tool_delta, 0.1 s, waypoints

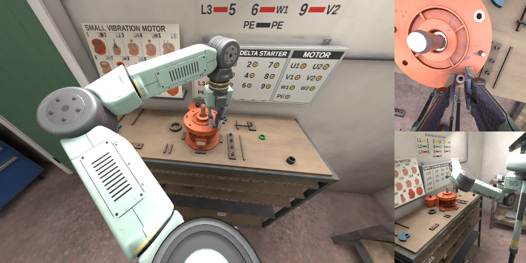R 68 333 406, 0 100 0, 99 0 15, 14. Base. Head 9 43. Camera 494, 0 68 73, 100 0 0

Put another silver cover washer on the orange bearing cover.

R500501505500500501498 B500500500 E497499
